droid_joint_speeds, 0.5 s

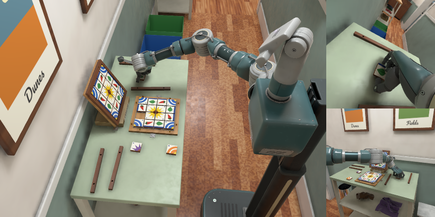R joints 80 53 -103 62 57 -77 122, 606 -508 5, 14 -1 -99, -14 -99 -1, 31, tips 15 15 108, 16 79 109, 6 44 74, -10 40 66, -21 39 59. Torso joints 706. Base. Camera 357 698 1105, 7 -67 -74, -100 -9 0

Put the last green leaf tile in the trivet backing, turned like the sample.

[-0.02, -0.01, 0.00, -0.02, 0.00, 0.02, 0.00, 0.91, 0.002, 0.021, -0.006, 0.003, -0.022, -0.007, 0.000, 0.001, -0.006, 0.000, 0.000, -0.006, 0.000, 0.001, -0.004, 0.000, 0.000, 0.000, 0.000]
